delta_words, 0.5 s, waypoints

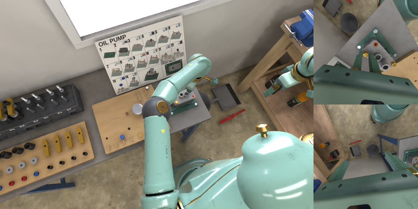R 502 718 337, 0 100 0, -93 0 -38, 110. L 164 860 409, 0 100 0, -58 0 -82, 19. Base. Camera 953, 0 94 35, 100 0 0

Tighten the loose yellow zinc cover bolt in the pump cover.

R right 0 L right 1 away 1 cw 4 close 12 B500500500
